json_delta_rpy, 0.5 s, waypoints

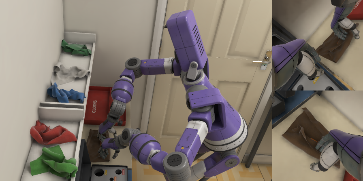R 479 16 38, -34 -2 -94, 94 6 -34, 47, tips 15 16 125, 21 78 126, 4 77 125, -13 78 122. L 470 185 104, 0 0 -100, -91 42 0, 25, tips 15 -27 125, 21 -67 125, 4 -67 125, -12 -67 121. Base. Camera 472 1266 1305, -7 -80 -59, -100 1 9

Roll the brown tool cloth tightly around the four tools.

{"right": {"position": {"x": -0.1, "y": 0.1, "z": 0.3}, "rotation": {"roll": 0.0, "pitch": 0.1, "yaw": 0.0}, "thumb": {"thumb_x": 0.1, "thumb_y": -0.1, "thumb_z": 0.0}, "middle": {"middle_x": 0.0, "middle_y": 1.0, "middle_z": 0.1}, "ring": {"ring_x": 0.0, "ring_y": 0.5, "ring_z": 0.0}}, "left": {"position": {"x": 0.1, "y": 0.0, "z": -0.1}, "thumb": {"thumb_x": 0.0, "thumb_y": -0.1, "thumb_z": 0.0}, "index": {"index_x": 0.0, "index_y": -0.4, "index_z": 0.1}, "middle": {"middle_x": 0.0, "middle_y": -0.1, "middle_z": 0.0}, "ring": {"ring_x": -0.5, "ring_y": 0.0, "ring_z": -0.4}}, "base": {"forward": 0.0, "left": 0.1, "turn_left": 0.0}}
